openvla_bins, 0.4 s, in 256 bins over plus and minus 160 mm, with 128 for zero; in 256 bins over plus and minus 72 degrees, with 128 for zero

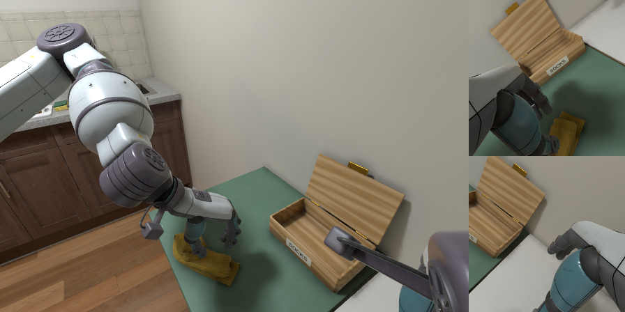R 230 215 299, 3 86 52, 75 -36 55, 119, tips 21 -14 152, 30 130 154, 6 130 155. L -45 202 532, 3 86 52, -89 25 -37, 39, tips 21 -29 153, 30 -87 155, 6 -88 155. Camera 1352, -3 -86 -51

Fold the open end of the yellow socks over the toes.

128 128 128 128 128 128 255 128 128 128 128 128 128 128 128 128 139 136 128 131 176 156 83 128 128 128 128 128 128 128 128 128
